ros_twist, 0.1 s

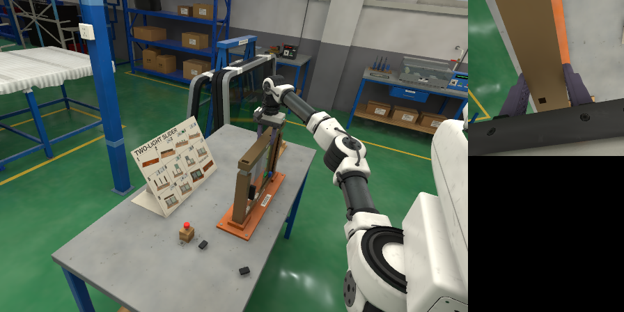R 662 -532 312, 0 -4 -100, 100 2 0, 44. Base. Camera 385 377 804, 35 -78 -53, -89 -46 9

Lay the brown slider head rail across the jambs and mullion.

twist: {linear: {x: 0.001, y: -0.003, z: -0.018}, angular: {x: 0.00, y: 0.00, z: 0.00}}
gripper: {position: 0.034}
cmd_vel: {linear: {x: 0.000, y: 0.000}, angular: {z: 0.00}}
